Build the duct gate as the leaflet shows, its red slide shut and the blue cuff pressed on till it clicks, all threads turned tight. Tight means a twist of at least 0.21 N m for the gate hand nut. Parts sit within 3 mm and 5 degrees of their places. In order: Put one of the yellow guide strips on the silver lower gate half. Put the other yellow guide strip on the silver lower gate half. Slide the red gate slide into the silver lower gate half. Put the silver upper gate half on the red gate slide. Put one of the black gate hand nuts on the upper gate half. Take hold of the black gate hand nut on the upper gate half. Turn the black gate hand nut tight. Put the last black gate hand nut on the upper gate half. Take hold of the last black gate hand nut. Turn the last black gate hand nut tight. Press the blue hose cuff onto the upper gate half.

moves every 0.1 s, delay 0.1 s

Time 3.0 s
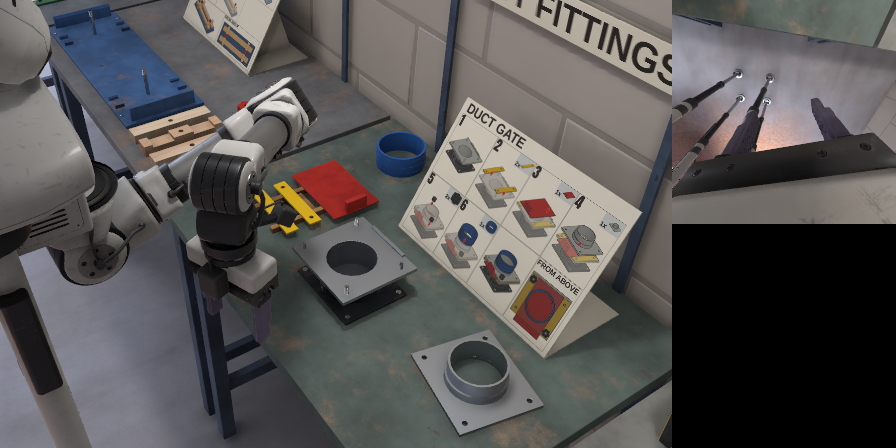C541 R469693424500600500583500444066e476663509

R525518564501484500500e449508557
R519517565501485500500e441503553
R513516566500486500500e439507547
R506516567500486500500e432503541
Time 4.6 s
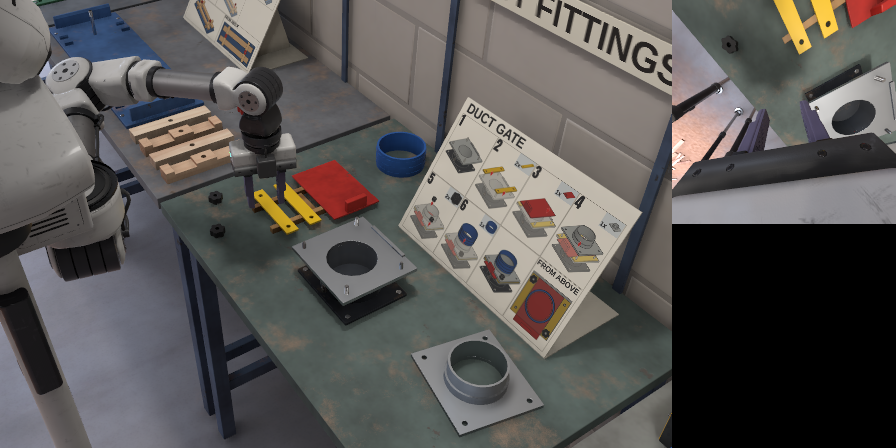C541 R467724527500600499596500528044e382680551

R503524564501484500500
R503524557501486500500
R503523545501489500500
R503518526501493499500
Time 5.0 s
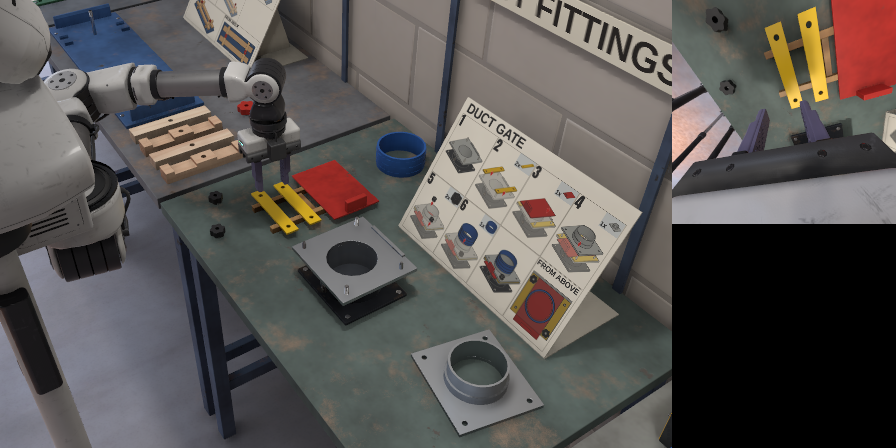C541 R468733549500600499589501546044e379686551

R503512510
R502505501
R501502499
hold
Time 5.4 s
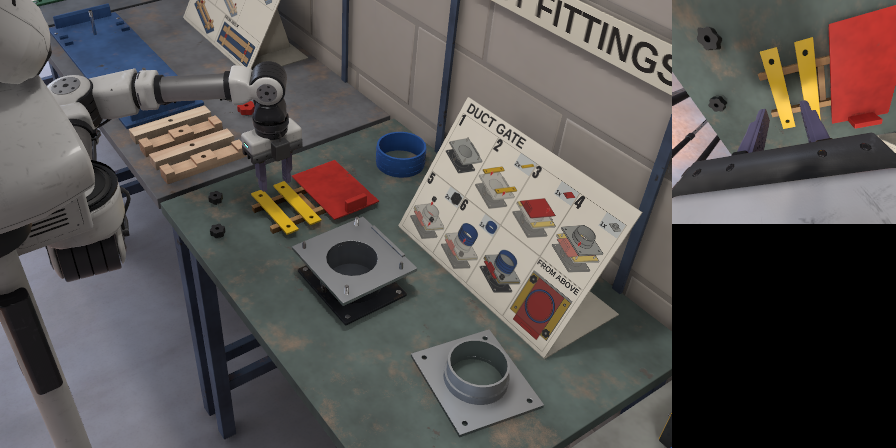C541 R468740559500600500584500554044e379688551

hold
R501500500
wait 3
R500503500
R499507499
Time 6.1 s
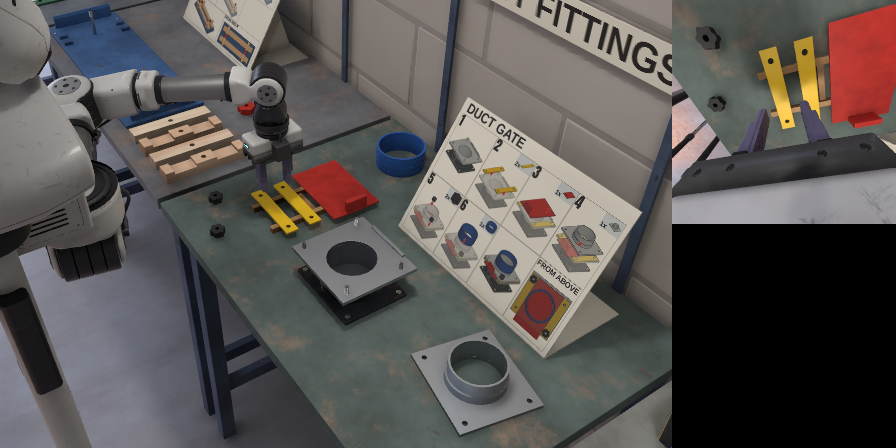C541 R469740559501600500585499553044e379689551

R498514498
R498519498
R498523498500500501500
R498523498
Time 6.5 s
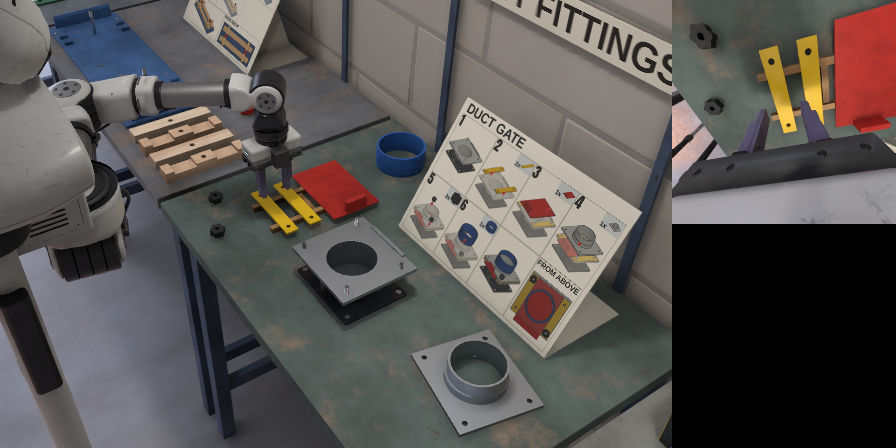C541 R468745558501600500584499553044e378691551

R499523498
R499521499
R500516500
R500510501
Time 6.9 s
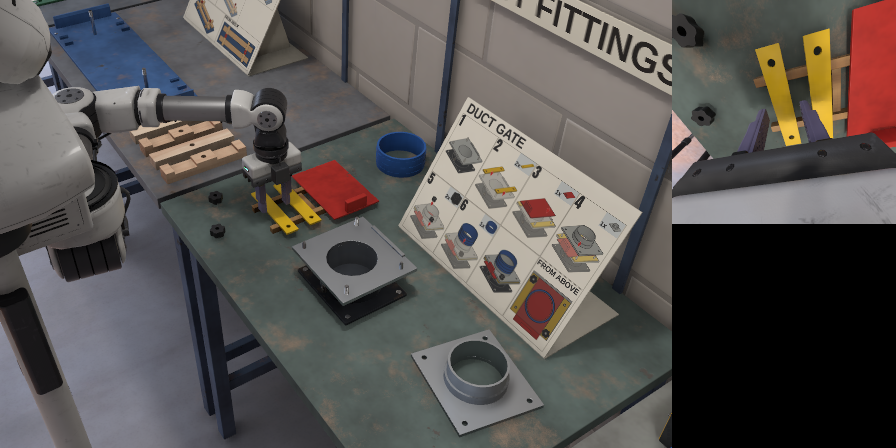C541 R467754558500600500585500553044e378695551

R500505500
hold
hold
R500500500500500500474
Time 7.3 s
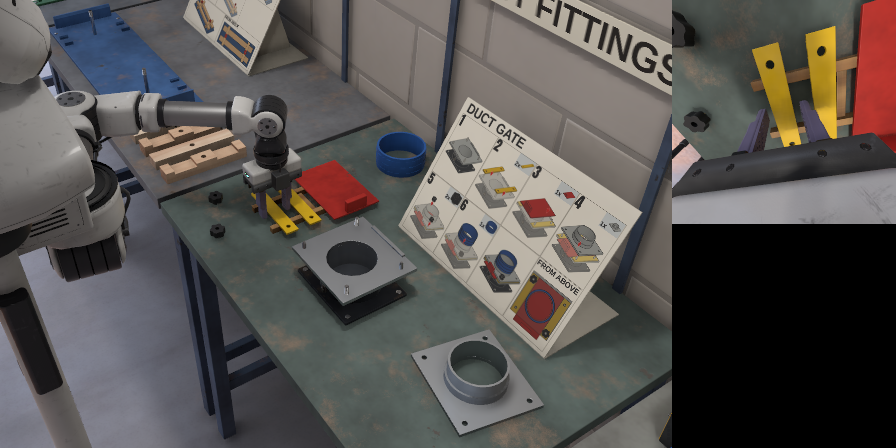C541 R467756558500600500584500553044e378696551

hold
hold
hold
hold
hold
